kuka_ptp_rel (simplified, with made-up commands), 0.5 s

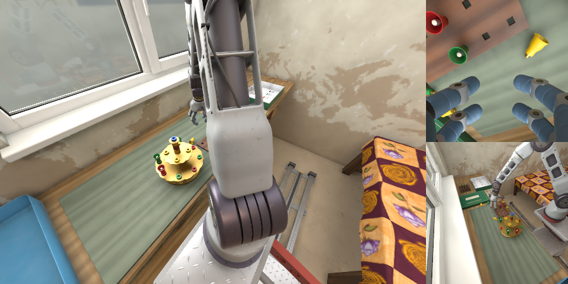R joints 39 31 113 -1 24 -100, 707 -356 144, 16 -14 -98, 48 88 -5, 37, tips 18 -26 146, 18 27 147, -18 26 147, -18 -26 146. Torso joints 430. Base. Head -53 45. Camera 252 125 623, 43 -56 -71, -80 -60 0

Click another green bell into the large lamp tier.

PTP_REL {A1 6.81, A2 5.32, A3 -2.20, A4 1.96, A5 -2.90, A6 5.94}
GRIP(36.9)
